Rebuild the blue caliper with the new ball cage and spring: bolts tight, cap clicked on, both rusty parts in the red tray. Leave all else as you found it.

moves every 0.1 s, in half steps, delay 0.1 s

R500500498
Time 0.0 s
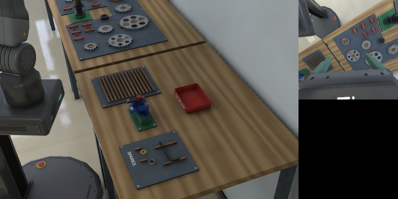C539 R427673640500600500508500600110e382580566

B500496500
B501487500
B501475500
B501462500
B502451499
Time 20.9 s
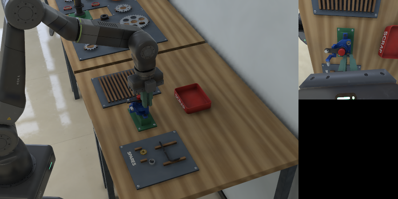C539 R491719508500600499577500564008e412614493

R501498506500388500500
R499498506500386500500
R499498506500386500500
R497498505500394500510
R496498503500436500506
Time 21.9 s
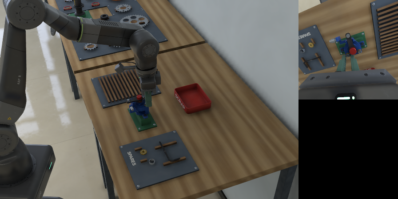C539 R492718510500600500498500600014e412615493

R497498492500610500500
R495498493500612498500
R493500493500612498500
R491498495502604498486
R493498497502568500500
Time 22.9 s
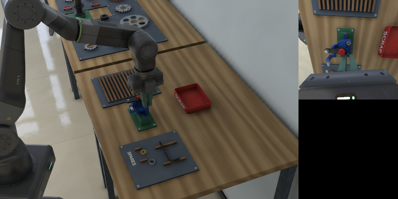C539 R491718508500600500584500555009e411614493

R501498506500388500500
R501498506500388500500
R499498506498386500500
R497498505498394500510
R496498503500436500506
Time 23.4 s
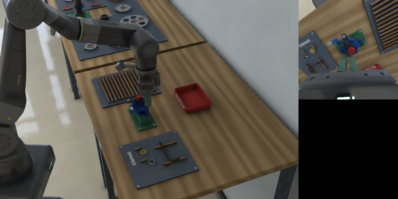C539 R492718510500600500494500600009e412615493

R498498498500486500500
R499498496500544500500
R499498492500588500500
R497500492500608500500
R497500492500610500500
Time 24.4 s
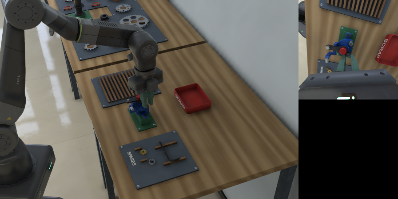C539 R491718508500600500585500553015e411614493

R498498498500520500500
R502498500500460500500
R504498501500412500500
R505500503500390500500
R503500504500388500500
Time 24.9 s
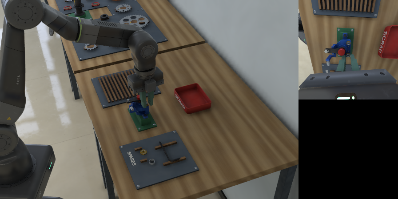C539 R491718508500600499583500555015e411614493

R501498506500388500500
R499498506500386502500
R499498506500386502500
R497498505500394500506
R496498503500436500500
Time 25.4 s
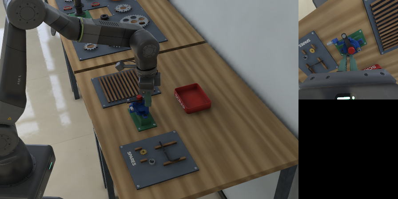C539 R492718510500600500494500600009e412615493

R498498498500486500500
R497498496500544500500
R499498492500588500500
R496498490500608500500
R496498490500612498500
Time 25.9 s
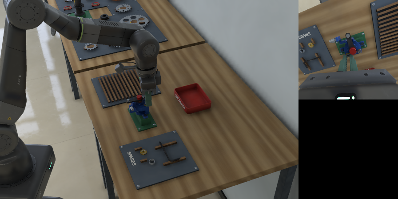C539 R492718510500600500509500600009e412615493

R495498493500612498500
R495498493500610500500
R493498493500610500500
R493498495500604500485
R493498497500568498500
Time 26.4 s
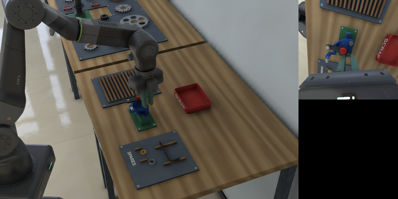C539 R491718508500600499585500553015e411614493

R496500499500520500500
R500500500500460500500
R502500502500412500500
R503498504500390500500
R503500506500386502500
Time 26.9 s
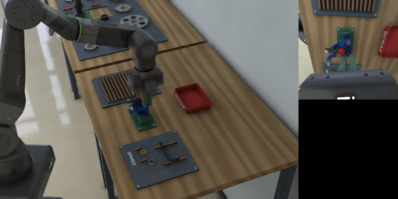C539 R491718508500600499584500555009e411614493

R501500506500386502500
R499500506500388500500
R497500507500388500500
R497498505500394500500
R496500503500432502500
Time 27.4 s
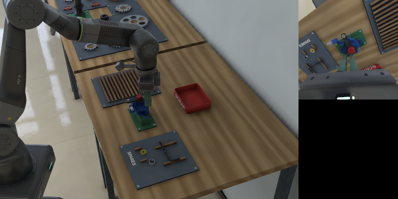C539 R492718510501600500495500600009e412615493

hold
R498500498500496500500
hold
hold
R498500498500502500510
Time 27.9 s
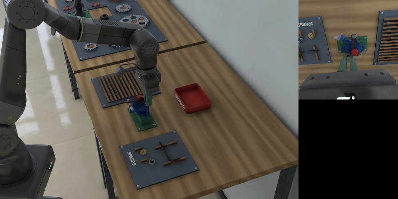C539 R492718511500600500465500594009e412615494

R497500496500512500506
R497500494500548500500
R499500492500588500500
R499498492500608500500
R497498492500610498500
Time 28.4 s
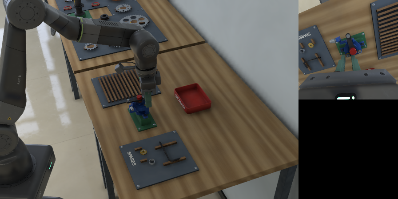C539 R491719510500600500498500600019e412615493

R495498493500610498500
R495498493500612500500
R493498493500612500500
R493498495500604498485
R493498497500566498500
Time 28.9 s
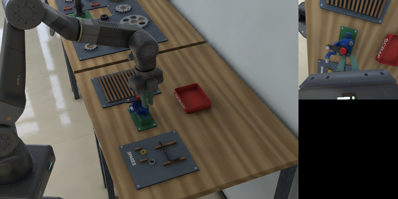C539 R491718508500600499585501553015e412614493

R498498498502520500500
R500498500502460500500
R504498501500412500500
R505498503500390500500
R503498506500388500500
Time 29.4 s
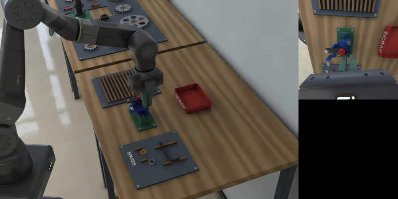C539 R491718508500600500583500555008e411614493

R501498506500388500500
R499498506500386500500
R499498506498386500500
R497498505498396500510
R496498503500436500506
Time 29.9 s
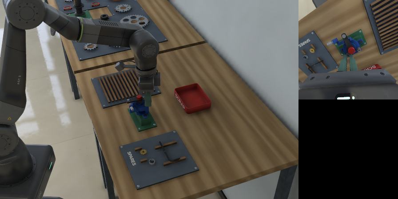C539 R492718510500600500494500600008e412615493

R498498498500486500500
R497498496500544500500
R499498492500588500500
R499498492500606500500
R497498492500610500500
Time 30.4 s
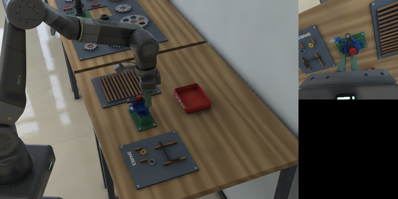C539 R491718510500600499499501600014e412615493

R495498493500612500500
R495498493500612498500
R493498493500610498500
R491498495502604498486
R493498497502568500500
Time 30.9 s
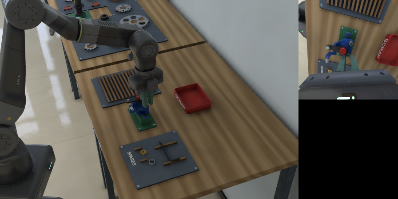C539 R491718508500600499585500553014e411614493

R498498498500520500500
R502500500500460500500
R504500501500412500500
R505500503500390500500
R503500504500386500500
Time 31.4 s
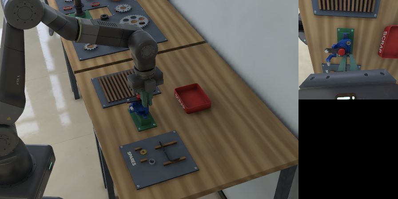C539 R491718508500600500584500555009e411614493

R503500506500386500500
R501500506500388500500
R499500506500388500500
R497500505500394500510
R498500502500434500506
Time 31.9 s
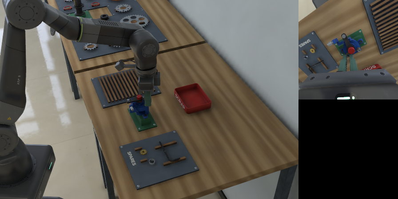C539 R491718510500600500494500600009e412615493

R498500500500486500500
R499500496500544500500
R499498492500588500500
R498498490500608500500
R497498492500612500500
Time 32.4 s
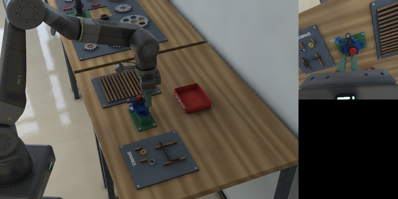C539 R492718510500600500509500600015e412615493

R495498493500612498500
R493498493500610498500
R493498495500610500500
R493498495500604500485
R495498497500568500500
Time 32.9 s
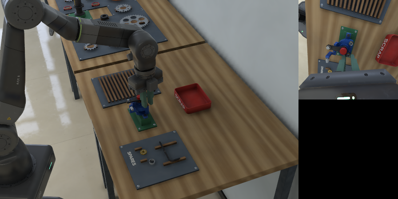C539 R490718508500600499589501545015e411614493

R496498499500520498500
R500500500500460500500
R504500501500412500500
R505500503500390500500
R503500504500386500500
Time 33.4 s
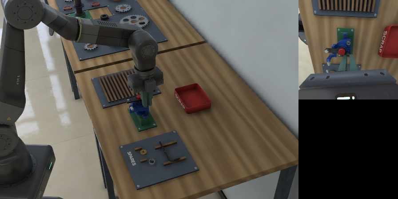C539 R491718508500600499578500563008e411614493

R501500506500384502500
R501500506500386502500
R499500506500386500500
R497500505500394500510
R496500503500436500507
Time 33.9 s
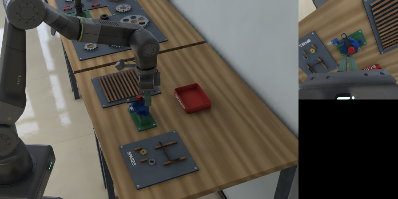C539 R492718510500600500494500600008e412615493

R498500498500486500500
R499500496500544500500
R499498494500588500500
R499498492500608498500
R497498492500610498500
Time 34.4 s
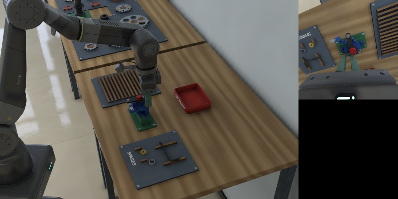C539 R491718510500600499498501600015e412615493

R495498493500610500500
R495498493502612500500
R493498493502612498500
R491498495500604498485
R493498497500566500500
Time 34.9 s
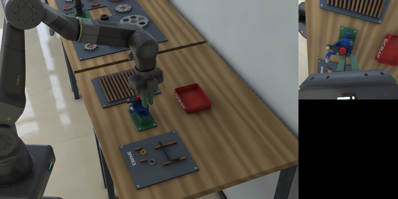C539 R490718508500600500589500545015e411614492

R498500498500520500500
R502500500500460500500
R502498502500412500500
R505498503500392500500
R503498504500388500500
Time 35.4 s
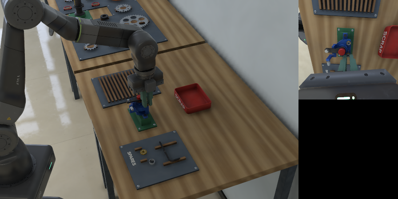C539 R491718508500600499583500555009e411614493

R501498506500386500500
R501498506500386500500
R499498506498386502500
R497498505498394500500
R496498503500434500500
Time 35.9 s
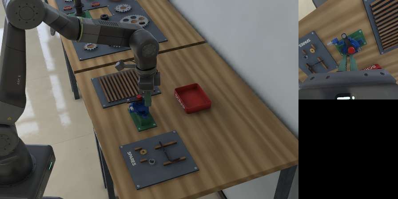C539 R492718510500600500494500600009e412615493

R498498500500476500500
R498498498
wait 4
R497498496
hold
hold
R497498496500502500510
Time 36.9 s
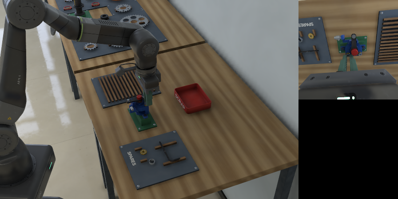C539 R491718511500600500465501594009e412615494

R497498496500510500506
R499498494500548500500
R498498490500588500500
R498498490500608500500
R497498492500610498500
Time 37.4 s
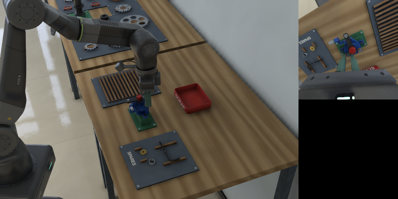C539 R491718509500600499509501600015e412615493

R495498493500610498500
R493498493502610500500
R493498493502612500500
R493498495500604500485
R494498499500568500500
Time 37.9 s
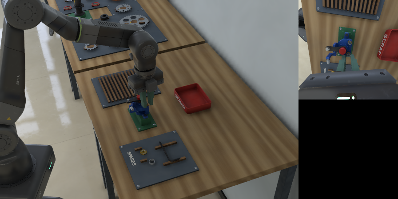C539 R490718508500600500589500545015e411614492

R496500499500520498500
R500500500500460498500
R504500501500412500500
R505500503500390502500
R503500504498386500500
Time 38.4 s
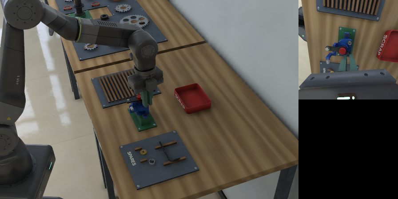C539 R491718508500600500571500571008e411614493

R501500504498386500500
R499500504500386500500
R499500504500386502500
R497500505498394502510
R496500501498436500507
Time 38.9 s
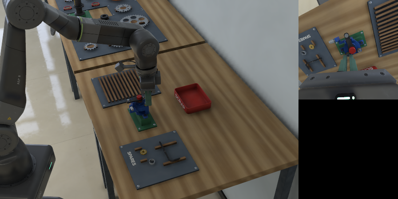C539 R492718510500600500484500599008e412614493

R498500498500486500500
R497500494500544500500
R498500490500588500500
R498500490500608498500
R497498492500612498500
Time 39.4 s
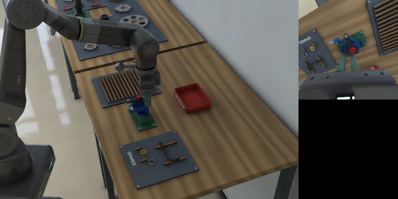C539 R492718509500600499519501598015e412615493

R495498493500612500500
R495498493502610500500
R493498495502610498500
R491498495500604498486
R493498497500568500500
